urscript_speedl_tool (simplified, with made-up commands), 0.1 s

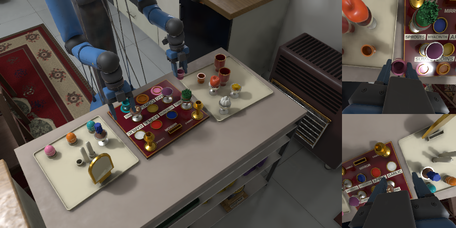R -205 868 737, 13 97 -22, -89 1 -46, 70. L 24 925 1031, 11 98 -19, -88 0 -47, 41. Base. Camera 1029, -2 77 64, 100 2 0

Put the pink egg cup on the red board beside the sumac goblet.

right: speedl(in_tool([-0.030, 0.223, -0.029, -0.08, -0.03, 0.16]), a=5)
right: rq_move(65)
left: speedl(in_tool([-0.058, 0.220, 0.031, -0.04, -0.01, 0.15]), a=5)
left: rq_move(160)
set_base([0.000, 0.000, 0.00])
